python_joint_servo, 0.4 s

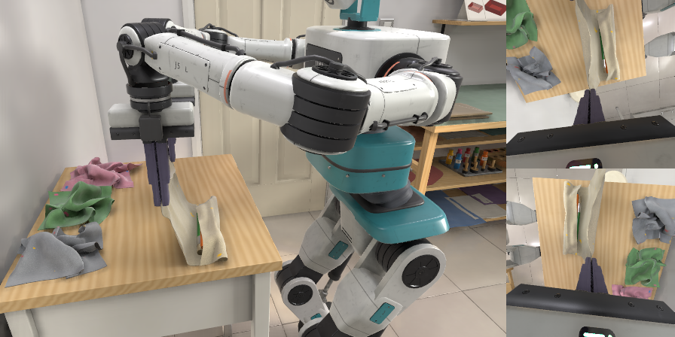R joints 95 9 -82 76 -87 99 -18, 491 -8 950, 0 0 -100, 100 -8 0, 2. L joints 96 37 -85 88 95 -100 -42, 506 192 952, 0 0 -100, -100 7 0, 2. Torso joints 304. Base. Camera 470 790 1270, -19 -89 -41, -98 21 0
right.servo_j([1.659, 0.165, -1.436, 1.330, -1.526, 1.736, -0.315])
right.gripper.move(0.002)
left.servo_j([1.684, 0.646, -1.476, 1.543, 1.652, -1.737, -0.737])
left.gripper.move(0.002)
torso.move(0.304)
base.move(0.000, 0.000, 0.000)

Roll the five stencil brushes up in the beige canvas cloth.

right.servo_j([1.676, 0.208, -1.408, 1.509, -1.478, 1.763, -0.170])
right.gripper.move(0.005)
left.servo_j([1.713, 0.730, -1.462, 1.728, 1.709, -1.759, -0.629])
left.gripper.move(0.000)
